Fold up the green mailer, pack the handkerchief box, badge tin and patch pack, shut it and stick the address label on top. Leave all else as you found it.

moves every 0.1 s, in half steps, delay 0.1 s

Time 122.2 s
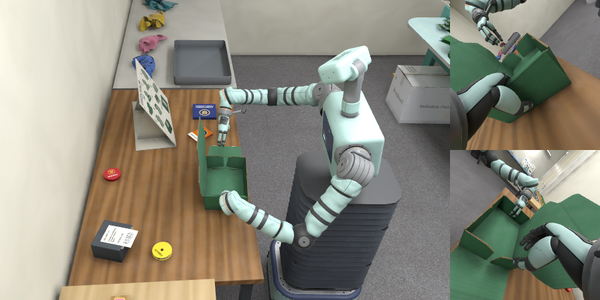C540 R506792604497599486477486404026t513520604i518559605m503558605e565775674 L510820536496599517519517403004t512466603i519452606m504447604e580802487

L502522502494500499500t504485494i497517493m500504498
L502530500493500497500t504487495i497516493m500503499
L500530500t503486495i498514495m500502500
Lt503487495i502514495m500501500
L500524498i502513495
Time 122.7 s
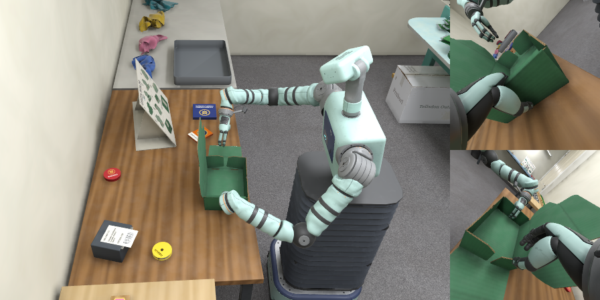C540 R506791604497599486477486404026t513520604i518559605m503558605e565775673 L510822536497599513518513403004t511467603i516451606m504447604e579802488

Lt503488496
hold
Lm500501500
Li499512496
L500526498
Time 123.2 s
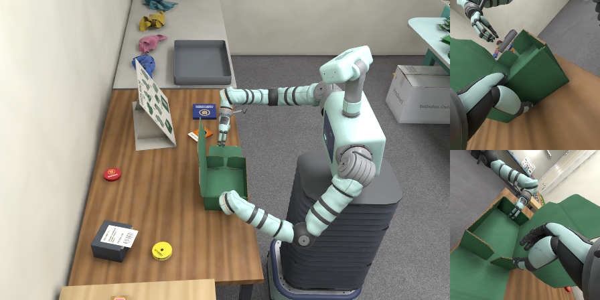C540 R506792604497599486477486404026t513520604i518559605m503558605e565775673 L510823536497599513518513403005t511467603i518452606m504447604e579802487

L500528498
hold
hold
hold
hold
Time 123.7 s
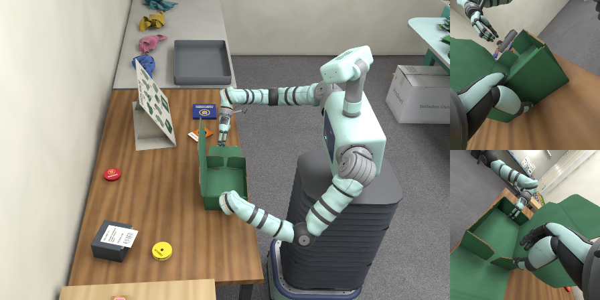C540 R506792604497599486477486404026t513520604i518559605m503558605e565775673 L510823536496599513518514403005t511467603i519452606m504447604e579802488

hold
hold
hold
Rt500497501i499503501m500499499
Rt500489502i498512502m501489492
Rt500479501i497519501m501480477
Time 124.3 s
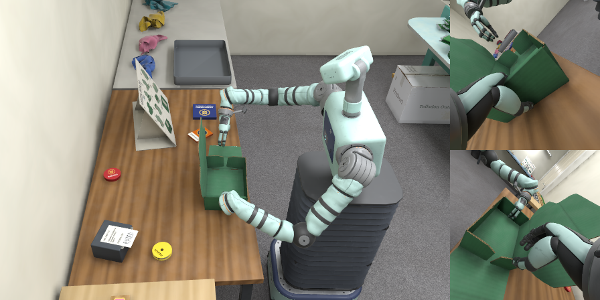C540 R506792604497599486477486404028t513519605i518561606m503557604e565775673 L510823536496599513518513403005t511467603i519452606m504447604e579802488

Rt500475499i496525498m502482466
Rt500479497m501490468
Ri497511497m501499482
Rm500499492
Rm500499496
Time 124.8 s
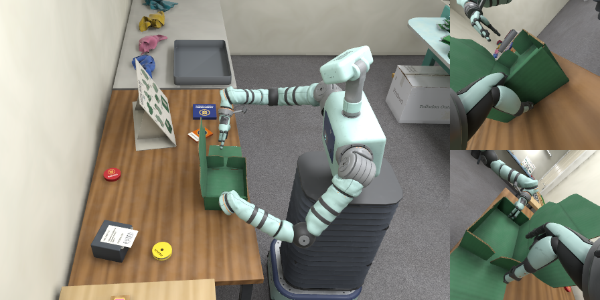C540 R506791604497599486477486404059t512491604i513588604m505538565e565775673 L510823536496599513518513403005t511467603i519452606m504447604e579802488

Ri500501500
Lt503489496
hold
R498502509502502500500t500508501i500492501 L500522500t502492498i498508497
R497512546502510500500t500511498i500488497 L499506504t500498499i499502499m500501500
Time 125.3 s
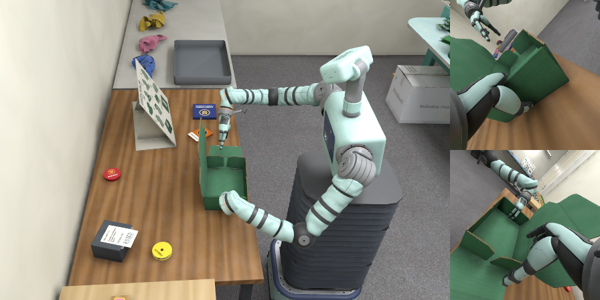C540 R506792606496599487476486404054t512493604i513584605m505537562e565775674 L510823536497599513518513403005t511467604i518451606m504447604e579802488

R497522580500518498500t500514492i500489494 L498480509t500501500i500499500m500499500
R500528598500522498500t500513487i500489488 L497440507t500501500i501499500m500498500e478480492
R504532597500520500500t500510489i500491490 L503404503498500500500t500501500i501498500m500497500e465466481
R507550582502514502500t500502500i500497499 L508392509492500500500t500502500i500498500m500497500e452450477
R506570564502510502500t500504500i500496499m500500498 L507402521487498497500t500507500i500492499m500493500e444442487
